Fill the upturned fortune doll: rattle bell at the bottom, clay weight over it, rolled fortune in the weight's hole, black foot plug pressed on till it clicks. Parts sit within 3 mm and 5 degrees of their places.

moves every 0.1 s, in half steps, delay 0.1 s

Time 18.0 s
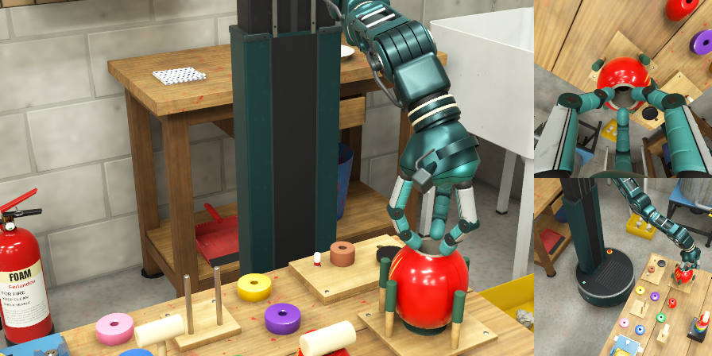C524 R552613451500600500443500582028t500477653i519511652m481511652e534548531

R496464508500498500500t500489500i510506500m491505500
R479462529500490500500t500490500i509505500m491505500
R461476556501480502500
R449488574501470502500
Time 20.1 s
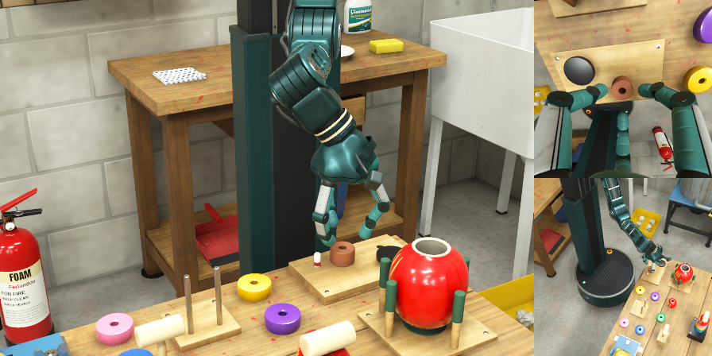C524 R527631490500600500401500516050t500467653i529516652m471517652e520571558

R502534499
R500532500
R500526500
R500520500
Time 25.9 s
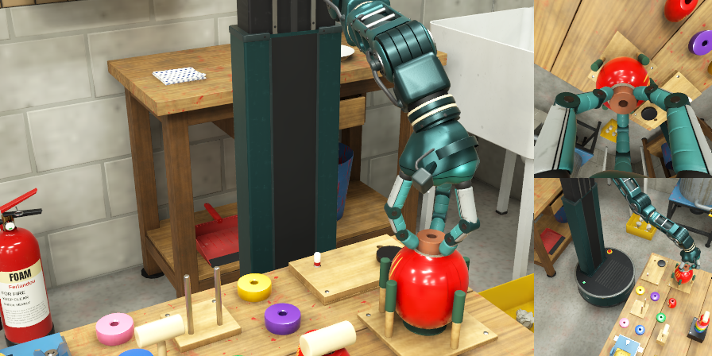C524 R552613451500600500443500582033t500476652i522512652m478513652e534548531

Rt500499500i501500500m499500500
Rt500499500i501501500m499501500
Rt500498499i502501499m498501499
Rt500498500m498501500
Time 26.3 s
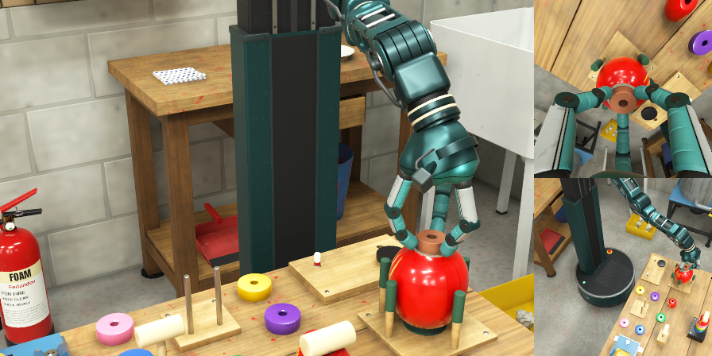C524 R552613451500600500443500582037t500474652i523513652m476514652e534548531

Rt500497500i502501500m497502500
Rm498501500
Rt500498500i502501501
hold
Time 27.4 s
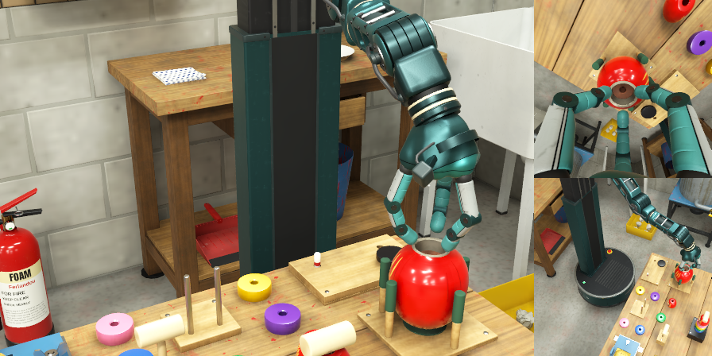C524 R552610451500600500443500582036t500474652i523513652m478513652e534548531

R447478554t500505500i496497500m503498500
R430490568t500501500i498499500m501499500
R423500575t500504498i493496497m507496497
R423510575502500499500t500501499i498499499m501499499
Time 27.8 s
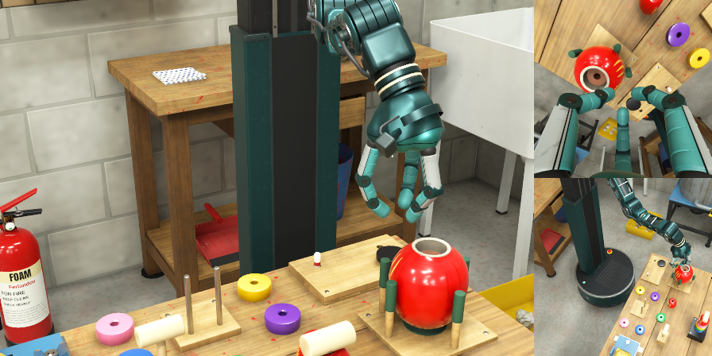C524 R541606463500600499443500582028t500478652i519511652m481511652e529559541

R427518573t500506498i493496497m506496497
R428530572t500510497i489494495m510494496
R433546568t500511496i487492493m513493494
R439564559t500496502i505503503m495503503
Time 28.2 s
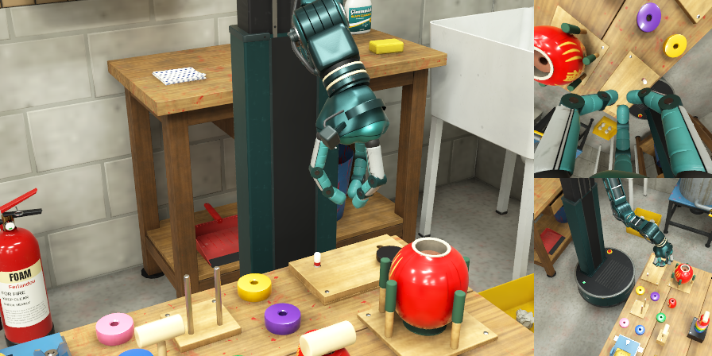C524 R526611478500600499443501582009t500486649i510506648m490506648e523570554

R452574546
R470578531t500491504
R484572516m495503502
R493554507
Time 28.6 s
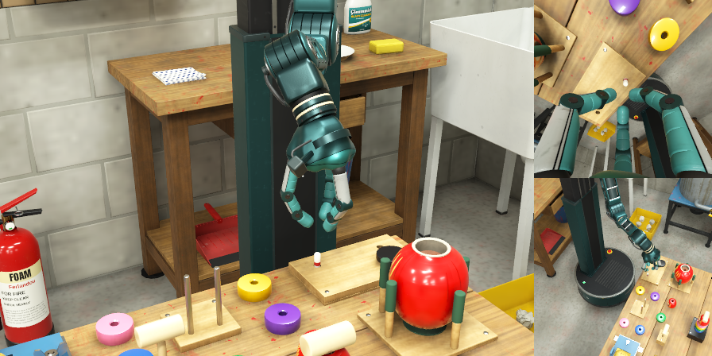C524 R518626487500600500443500582023t500480652i517510652m483510652e520575565

R498532504
R500514500
hold
hold
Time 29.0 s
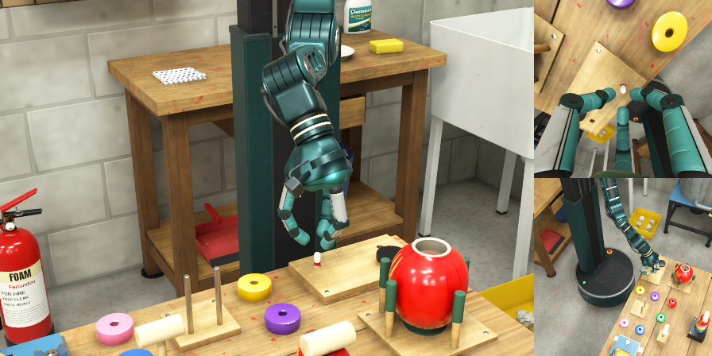C524 R517632487500600500443500582025t500479653i518510652m482510652e520575566

hold
R500512500
R501524502
R501534502
R500534500
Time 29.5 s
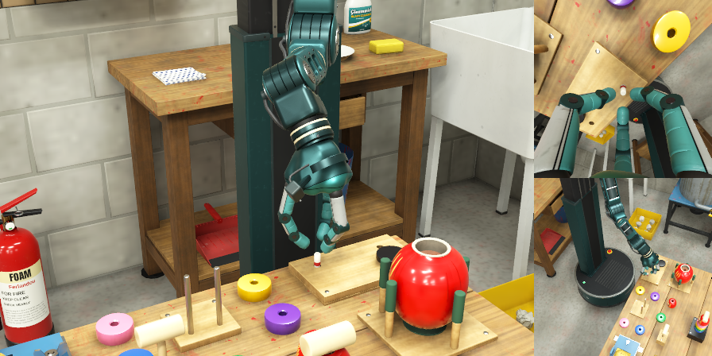C524 R517634487500600500443500582025t500479653i518510652m482510652e520575566

R500528500
R500518500
R500510500
hold
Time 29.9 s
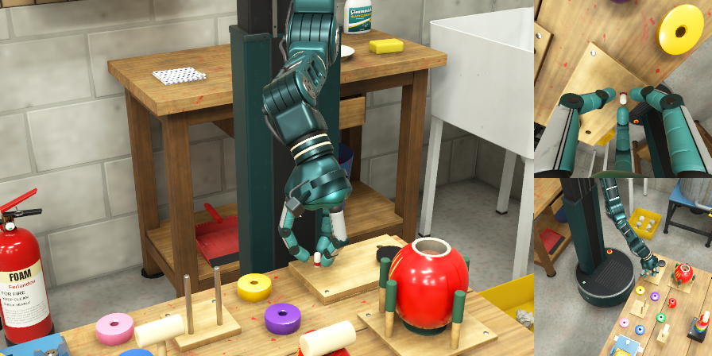C524 R517640487500600500443500582025t500479653i518510652m482510652e520575566

hold
hold
Rt500505500i496498500m504498500
R501500502500498500500
Rt500505500i496497500m504498500
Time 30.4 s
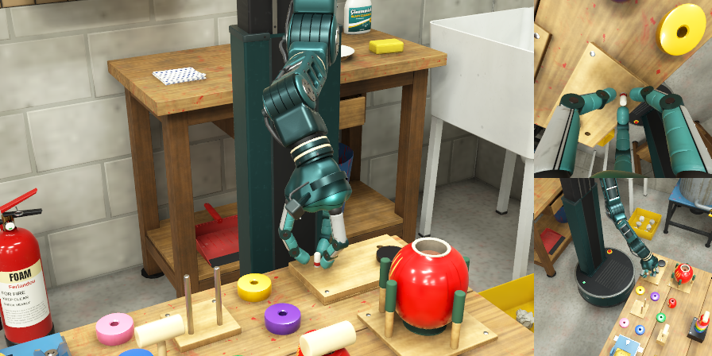C524 R517640487500600500443500582021t500481653i516509653m483510652e520575566

R500500500t500505500i495497500m504498500
Rt500505500m504498500
Rt500505500i495497500m504498500
Rt500505500i495497500m504497500
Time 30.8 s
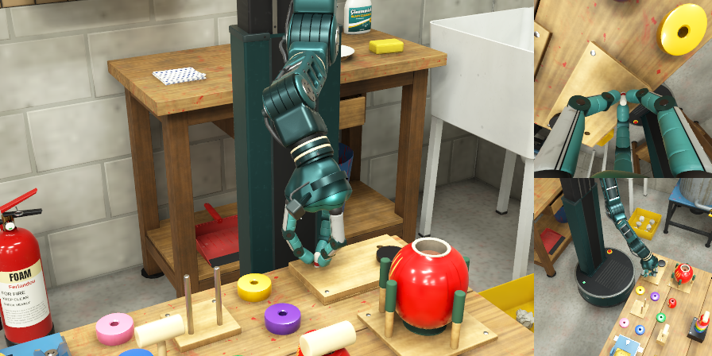C524 R517640487500600500442500581010t500488653i511507653m488507653e520575566

Rt500503500i497498500m505497500
Rt500503498i496498497m504498497
Rt500506496i492495494m508495495
Rt500509494i488493492m511494492
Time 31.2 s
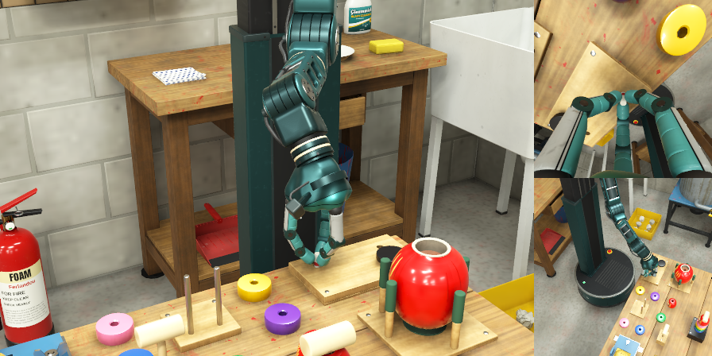C524 R517640487500600500442500581007t500489653i510506653m489506653e520575566

Rt500507496i490494494m509495494
R500494500i491495495m509495495
R500482500
R500468500
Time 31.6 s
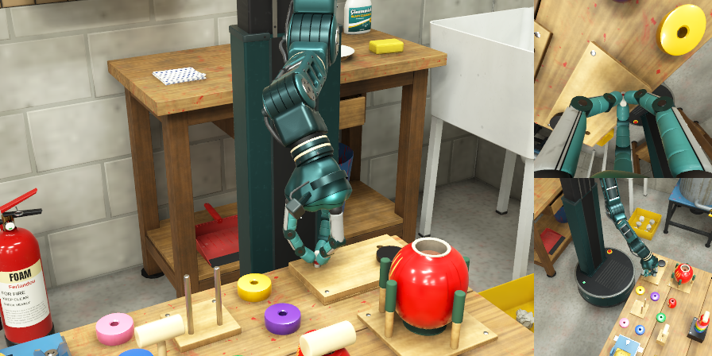C524 R517639487500600500442500581005t500490652i509505652m490506652e520575566

R501456502
R503438498
R509420492
R518408480i490494494m510494494
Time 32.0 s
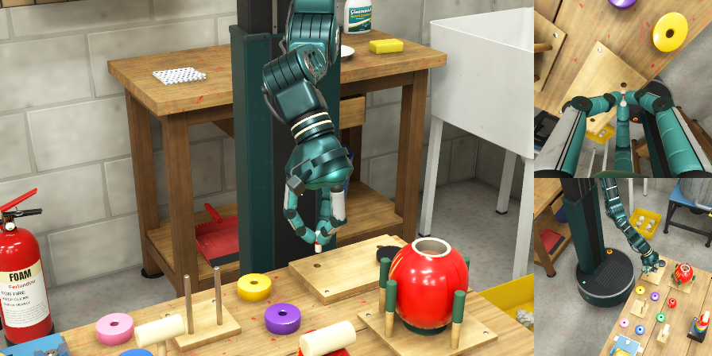C524 R518629487500600500442500581005t500490652i509505652m490506652e520576566

R529408472t500507497i489494494
R542418459
R554432448
R564450438500502500500
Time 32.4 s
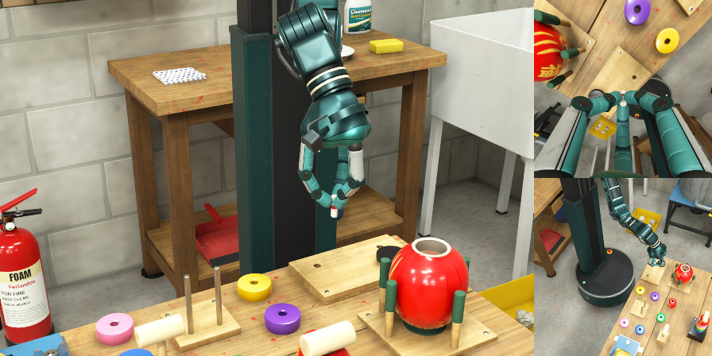C524 R524611480500600500442500581005t500490652i509505652m490506652e521572559

R571466431
R573480427
R575492426
R571500431
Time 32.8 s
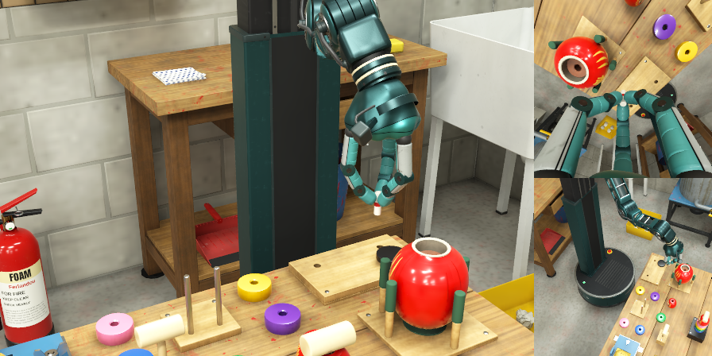C524 R538605466500600500443500582005t500490652i509505652m490506652e526564546

R566502437
R552500449
R537500462
R521500478
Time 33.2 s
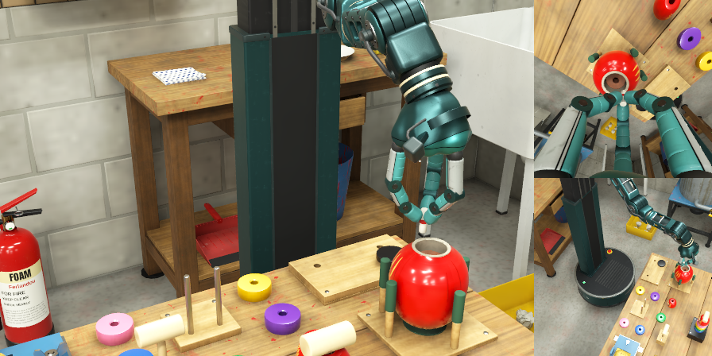C524 R551605454500600500443499582005t500490652i509505652m490506652e533552534

hold
hold
hold
hold
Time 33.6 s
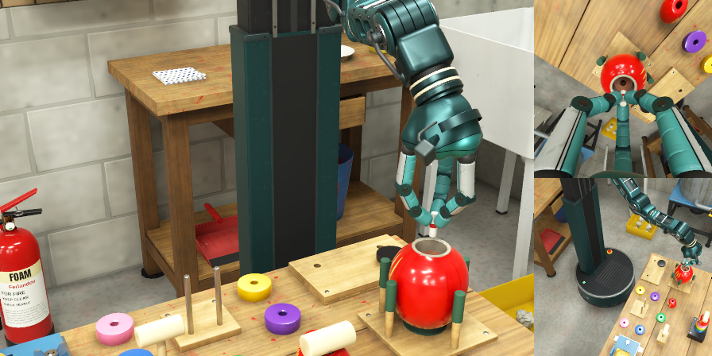C524 R552605452500600500443500582005t500490652i509505652m490506652e534549532

R499512498
R499524498
R499528498
R499526498
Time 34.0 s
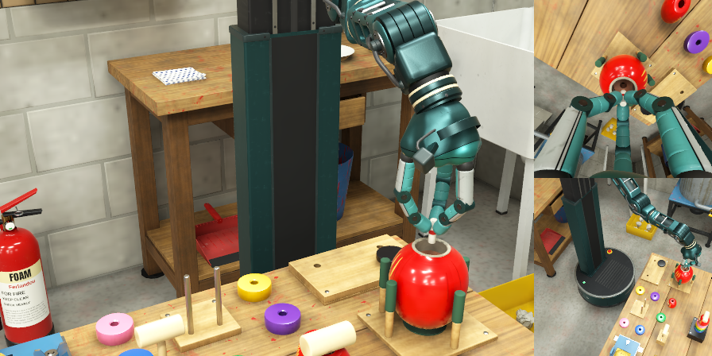C524 R552608451500600500443500582005t500490652i509505652m490506652e534549532

R500524500
R500520500
R500518500
R500514500
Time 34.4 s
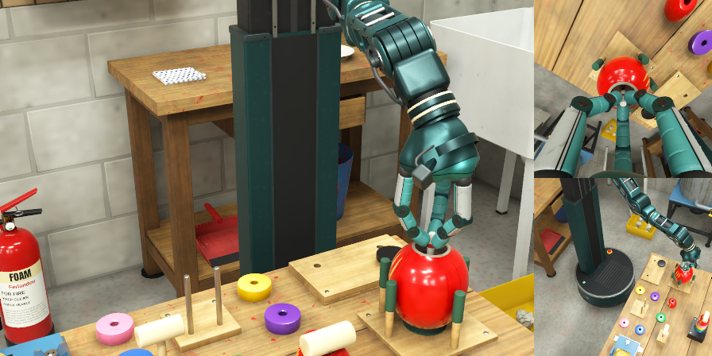C524 R552613451500600500443500582005t500490652i509505652m490506652e534548531

R500510500
hold
R500500500
hold
Rt500506497i492496496m508495496
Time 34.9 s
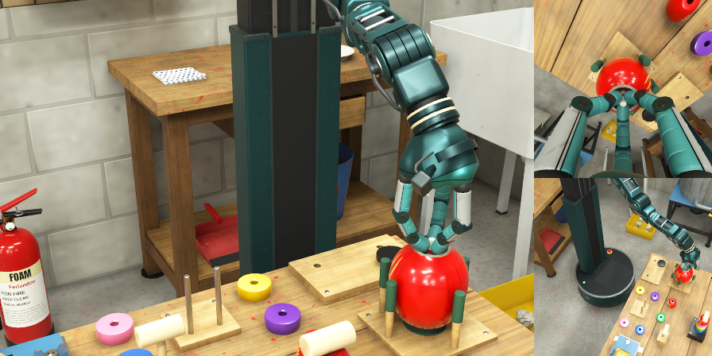C524 R552614451500600500443500582005t500490652i509505652m490506652e534548531

Rt500502499i497498499m503498499
Rt500499500i501500500m499500500
Rt500498500m499501500
Rt500498500i502501500m498501500
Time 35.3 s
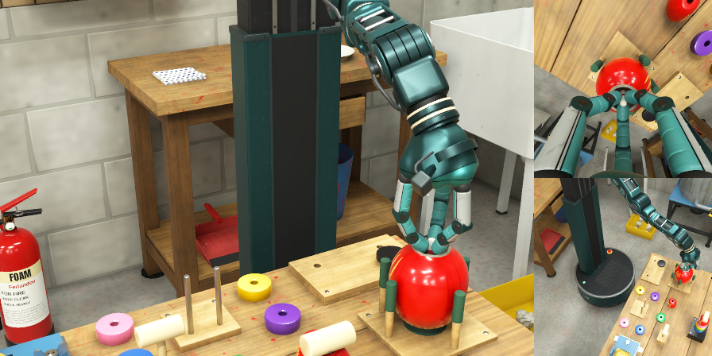C524 R552614451500600500443500582008t500489652i510506653m489507653e534548531

Rt500498500
Rt500498500i502501500m498501500
Rt500498500
Rt500498500i502501500m499500500
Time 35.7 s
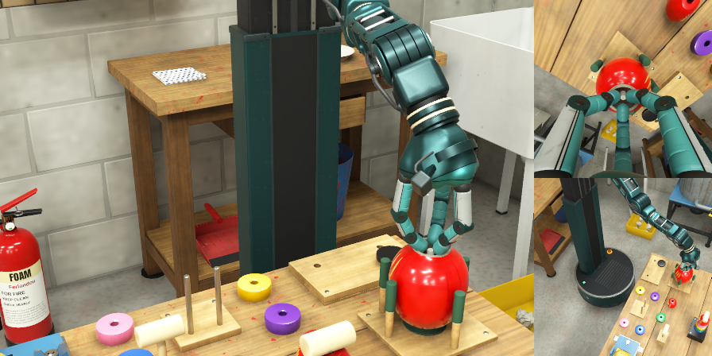C524 R552614451500600500443500582012t500486652i512507653m487508652e534548531

hold
R500498500
R500490500
R500480500
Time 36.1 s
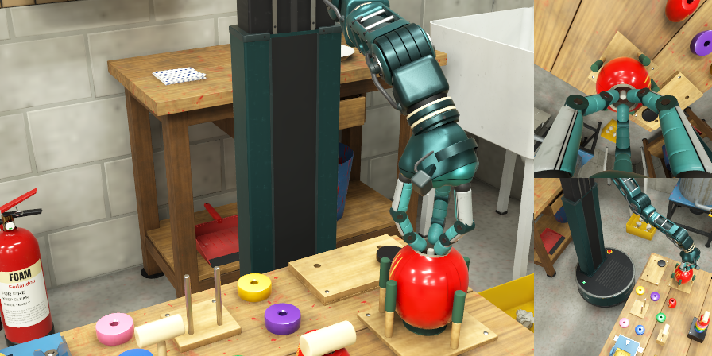C524 R552614451500600500443500582014t500485652i513508653m486508652e534548531

R500474500
R500478500
R500488500
hold
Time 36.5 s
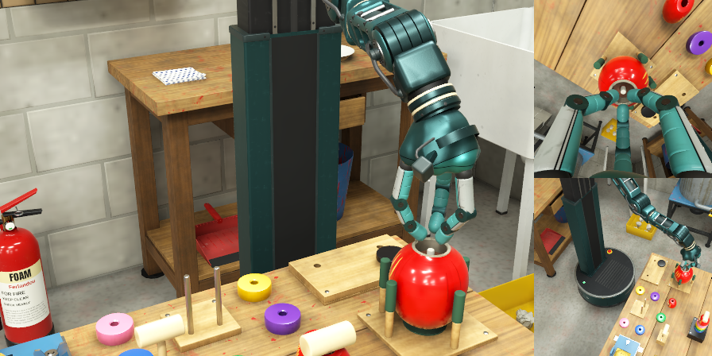C524 R552610451500600499443500582015t500485652i514508653m486508652e534549532

hold
R498492511t500497500i502501500m498501500
R497484527t500491500i507504500m493504500
R492488552t500486500i512507500m488507500
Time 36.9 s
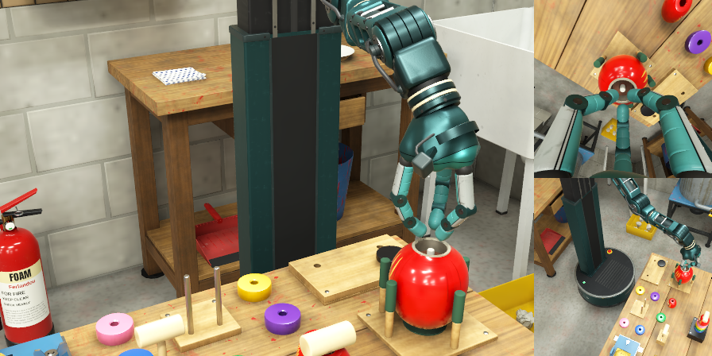C524 R552608453500600500443500582017t500483652i514508653m486508652e534549532

R489498571t500483500i515509500m485509500
R486508588t500484500i515509500m485509500
R484516596
R484530596t500495500
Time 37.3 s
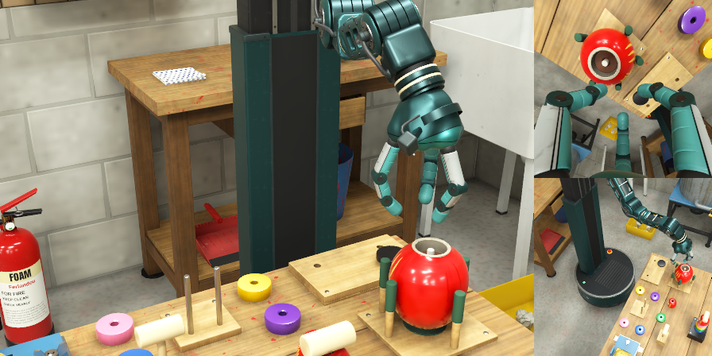C524 R550608467500600499443501582054t500464652i530517653m470517652e533562544

R484544589503500501500
R488562577
R490574563503498501500
R494578543
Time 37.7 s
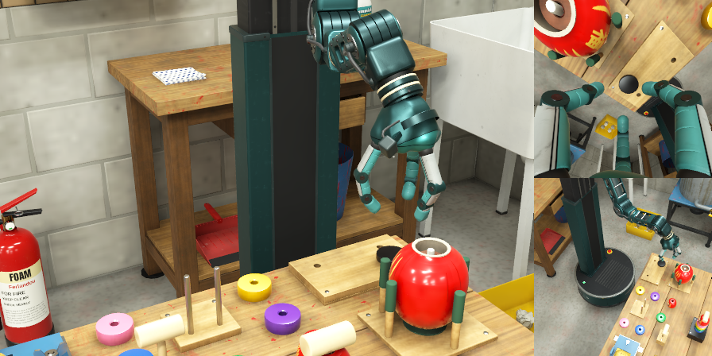C524 R547618485500600500443500582061t500461653i534519653m466519652e530574562

R496572522
R500556510
R501538504
R498518501
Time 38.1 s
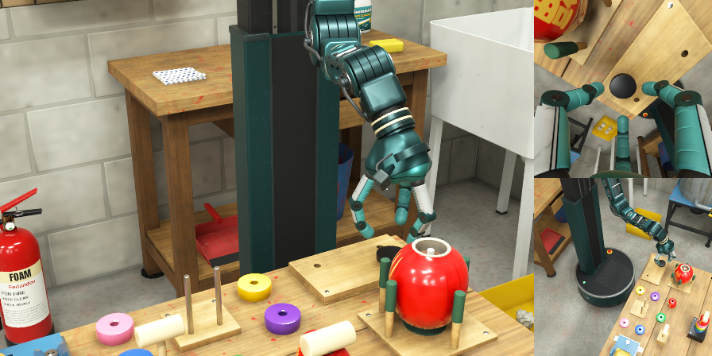C524 R547631489500600500442500581061t500461653i534519653m466519652e530577569

R498508501
hold
hold
R502510499
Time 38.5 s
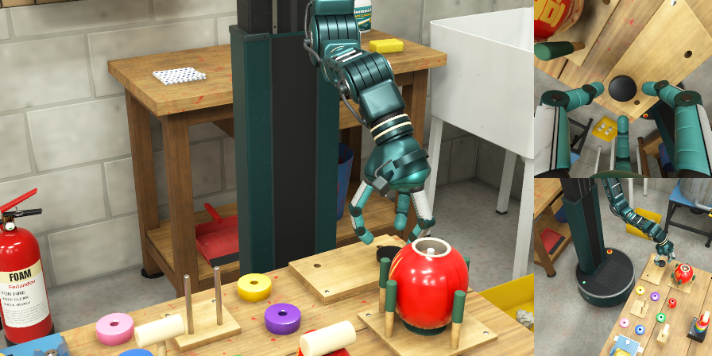C524 R547633490500600500442500581061t500461653i534519653m466519652e530577569

R501524497
R500534500
R500534500
R500528500
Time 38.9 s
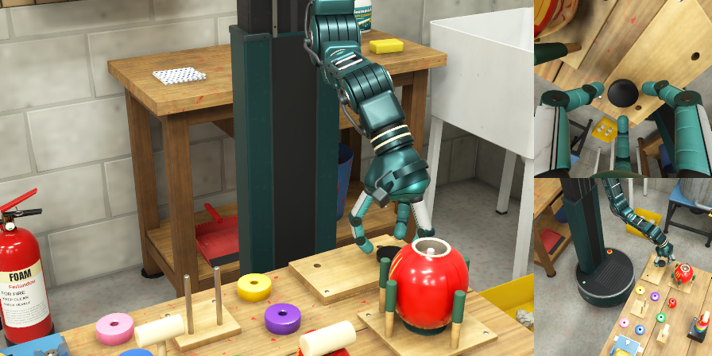C524 R547638489500600500442500581061t500461653i534519653m466519652e530577569

R500520500
R500510500
hold
hold
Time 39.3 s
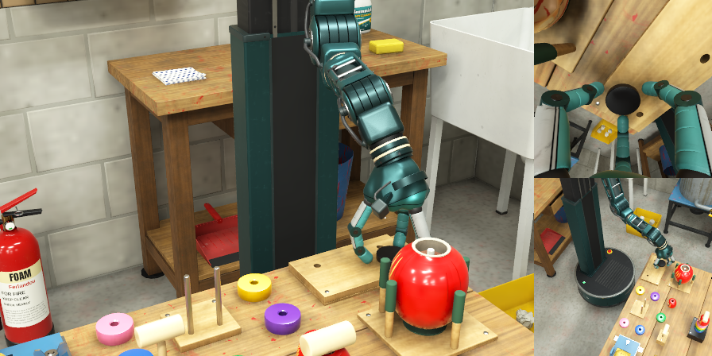C524 R547642489500600500442500581061t500461653i534519653m466519652e530577569

Rt500503500i497498500m502499500
Rt500505500i495497500m504498500
Rt500505500
Rt500505500i495497500m504498500
Rt500505500i495497500m504498500
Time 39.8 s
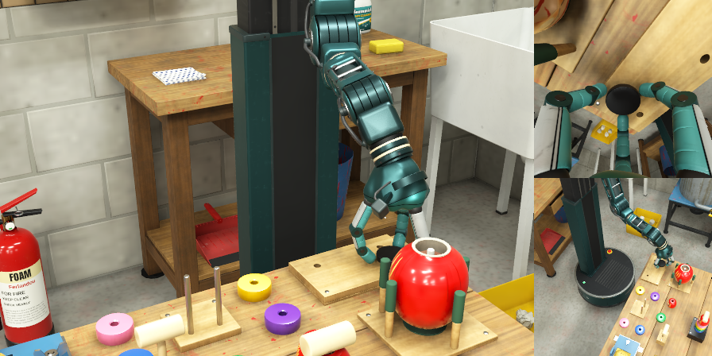C524 R547641489500600500442500581052t500466652i529517653m469518652e530577569

Rt500505500i495497500m504498500
Rt500505500i495497500m504498500
Rt500502499i497498499m502499499
Rt500507497i490494496m509495497
Rt500512495i484491493m515491494
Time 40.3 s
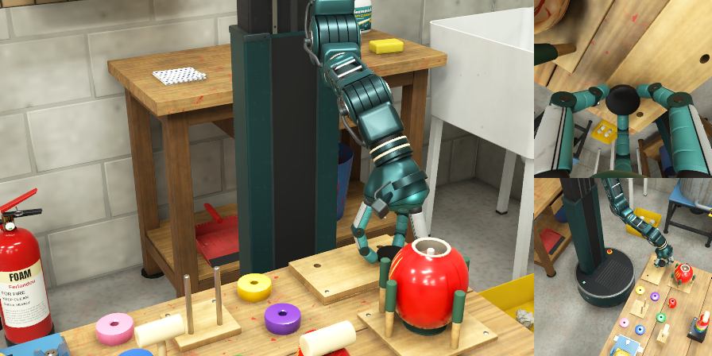C524 R547641489500600500442500581046t500470653i527515653m472516653e530577569

R500498500t500514495i483490492m517490493
R500488500
R500476500
R500462500
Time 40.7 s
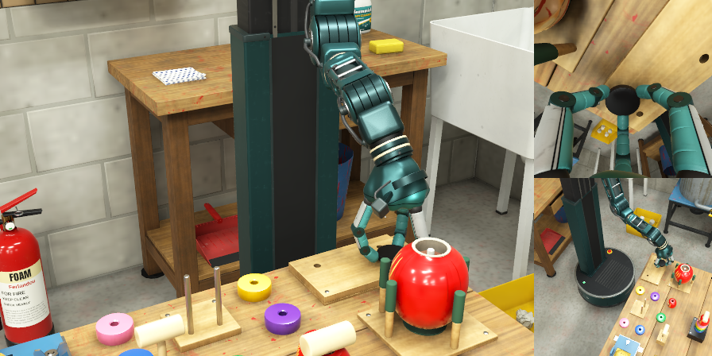C524 R547641489500600500442500581043t500470652i525515652m473515652e530577569

R501450497
R502432492
R503418483
R506410467
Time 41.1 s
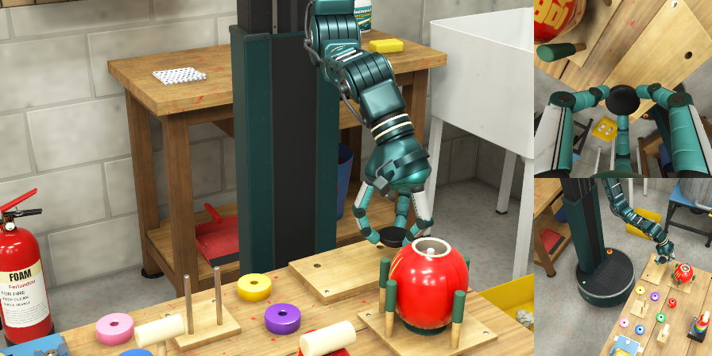C524 R547631489500600500442500581043t500470652i525515652m473515652e530577569

R507414451
R511428432500502500500
R513444418
R517464408
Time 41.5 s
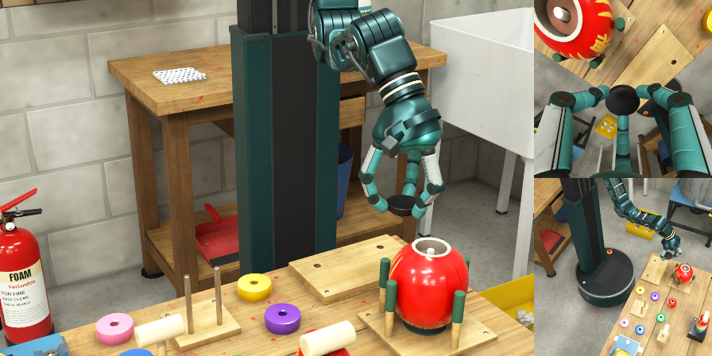C524 R548614479500600500442500582043t500470652i525515652m473515652e531571558

R517478405
R516490411500500500500
R513496420
R511500442
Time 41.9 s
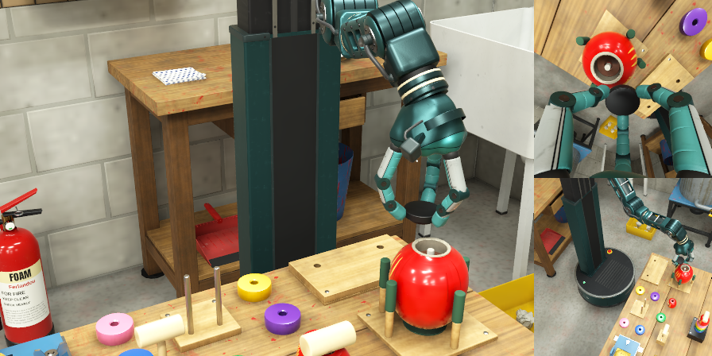C524 R551608461500600501443499582043t500470652i525515652m473515652e533558540

R507502461
R504502481
hold
hold
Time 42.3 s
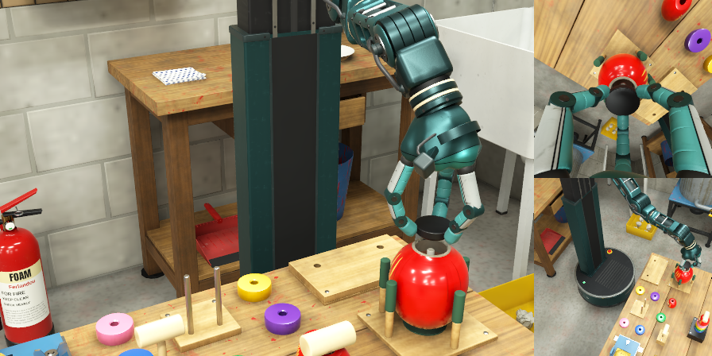C524 R552608452500600501443499582043t500470652i525515652m473515652e535548531

hold
R498510501
R498518501
R498522501
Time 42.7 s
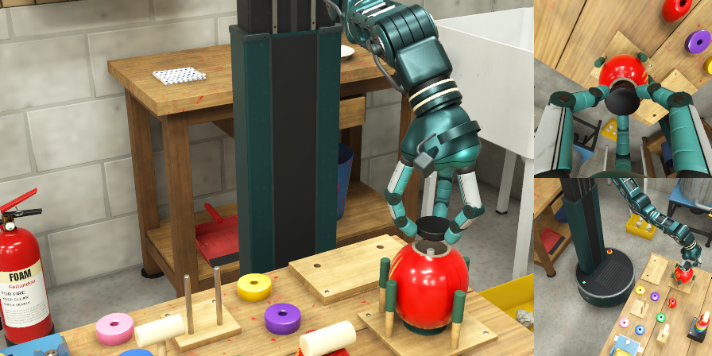C524 R552609451500600500443500582043t500470652i525515652m473515652e534548531

R499518498
R500516500
R500514500
hold
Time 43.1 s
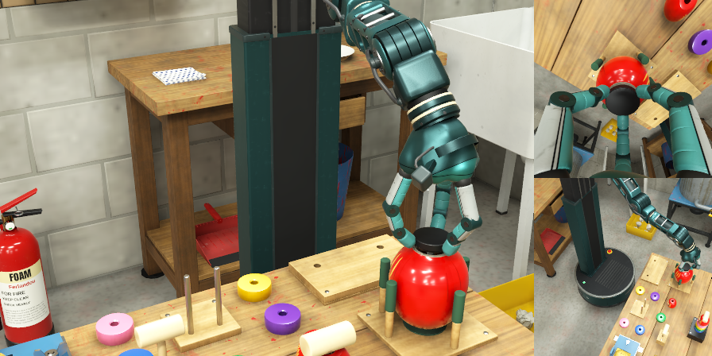C524 R552613451500600500443500582043t500470652i525515652m473515652e534548531

R500502500
hold
hold
Rt500507498i492495497m508495497
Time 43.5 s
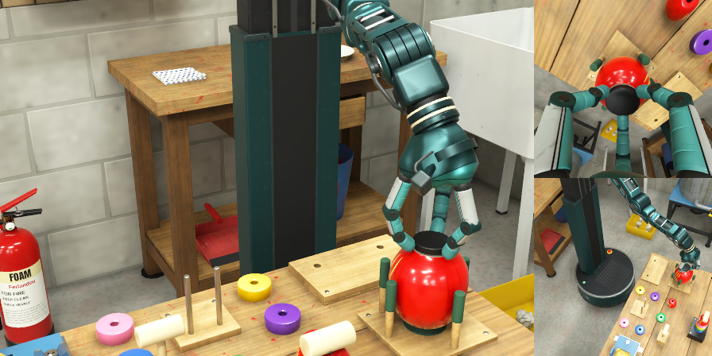C524 R552614452500600500443500582043t500470652i525515652m473515652e534548531

Rt500501500i499500500m501500500
Rt500499500i501500500m499500500
Rt500498500i501501500m499501500
Rt500498500i501501500m498501500
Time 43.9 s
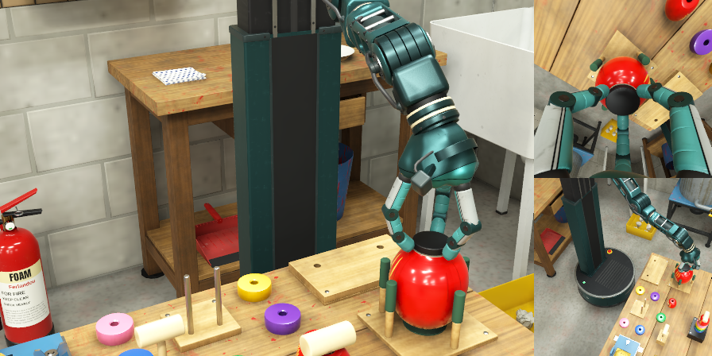C524 R552614452500600500443500582046t500469653i527515653m472516652e534548531

Rt500497500i502501500m498501500
Rt500496500i505503500m496502500
Rm498501500
Ri503502500
Rt500499500
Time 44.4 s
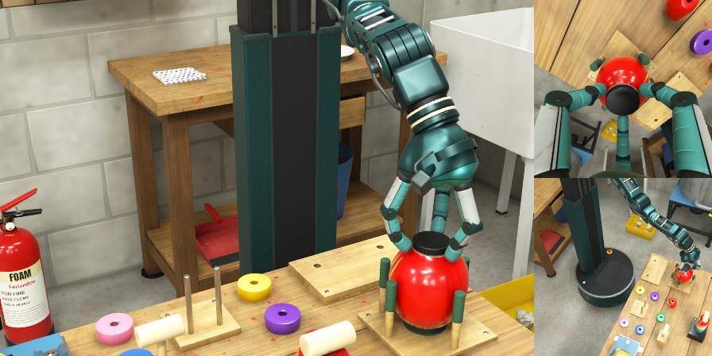C524 R552614452500600500443500582055t500464653i531518653m469518652e534548531

R500494500
R500484500
R500476500
R501476502m499500500
